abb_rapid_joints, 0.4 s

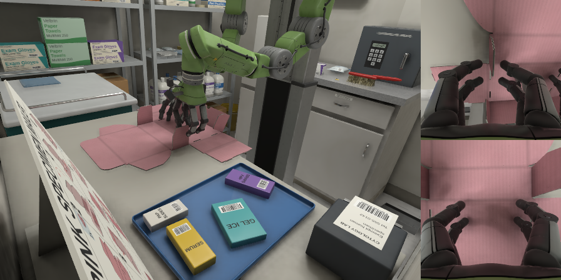R joints -29 -12 31 87 138 96 -93, 510 -21 906, 47 2 -88, 4 -100 0, 90, tips 18 -53 147, 18 53 147, -18 53 146, -18 -53 146. L joints -7 7 38 64 133 138 -132, 540 117 942, 0 -9 -100, 3 -100 9, 30, tips 18 23 146, 18 -23 146, -18 -22 146, -18 23 146. Torso joints 803. Base. Camera 968 709 1279, -59 -67 -46, -77 64 5
T_ROB_R: MoveAbsJ [-28.9,-12.3,31.1,87.1,138.4,96.5,-93.5], vmax, fine, tool0;
T_ROB_R: g_MoveTo 89.7;
T_ROB_R: Set_thumb [17.9,-53.2,146.5];
T_ROB_R: Set_index [18.4,52.5,147.0];
T_ROB_R: Set_middle [-18.4,53.1,146.3];
T_ROB_R: Set_ring [-18.4,-53.1,146.3];
T_ROB_L: MoveAbsJ [-7.2,6.7,38.2,63.7,133.0,137.7,-131.9], vmax, fine, tool0;
T_ROB_L: g_MoveTo 30.1;
T_ROB_L: Set_thumb [18.4,23.4,146.0];
T_ROB_L: Set_index [18.4,-22.8,146.2];
T_ROB_L: Set_middle [-18.4,-22.1,146.5];
T_ROB_L: Set_ring [-18.4,23.1,146.4];
Set_torso [803.4];
Set_base [0.0,0.0,0.0];

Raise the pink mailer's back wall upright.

T_ROB_R: MoveAbsJ [-28.6,-12.1,29.3,86.0,139.8,93.7,-92.0], vmax, fine, tool0;
T_ROB_R: g_MoveTo 90.0;
T_ROB_R: Set_index [18.4,52.8,146.9];
T_ROB_R: Set_middle [-18.4,49.4,148.6];
T_ROB_R: Set_ring [-18.4,-55.8,146.8];
T_ROB_L: MoveAbsJ [-7.1,7.2,37.8,63.6,133.4,137.1,-131.6], vmax, fine, tool0;
T_ROB_L: g_MoveTo 29.5;
T_ROB_L: Set_thumb [18.4,22.5,146.3];
T_ROB_L: Set_index [18.4,-22.9,146.2];
T_ROB_L: Set_middle [-18.4,-22.8,146.5];
T_ROB_L: Set_ring [-18.4,23.0,146.4];
Set_torso [802.2];
Set_base [0.1,0.0,0.0];
